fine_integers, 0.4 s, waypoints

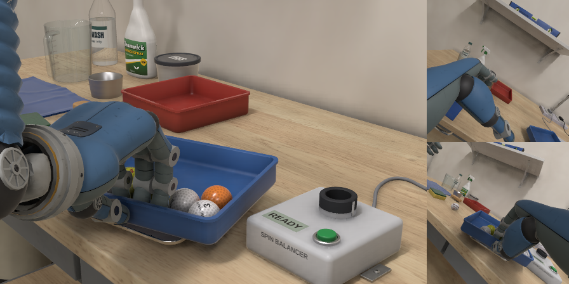R 630 -389 64, 48 28 -83, 76 34 56, 0, tips 28 62 197, 38 88 200, 7 86 199, -21 87 193. L 582 105 243, 53 -74 -41, -84 -54 -11, 154, tips 26 17 196, 37 -167 199, 7 -168 200, -22 -169 194. Camera 234 -1027 420, 61 71 -35, 76 -66 0
62983,-38915,6428,14827,23393,7444,0,2788,6176,19727,3751,8839,19979,716,8630,19923,-2143,8722,19297,58179,10490,24321,19983,-11814,13743,15360,2641,1727,19639,3709,-16703,19851,701,-16764,19956,-2208,-16860,19364

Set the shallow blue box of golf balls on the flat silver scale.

62741,-38948,5065,15065,23773,6881,0,2797,8752,18795,3637,6996,19221,802,7882,19553,-2121,8514,19205,58221,10512,24303,19973,-11808,13759,15360,2641,1727,19639,3710,-16703,19851,701,-16764,19956,-2209,-16859,19364
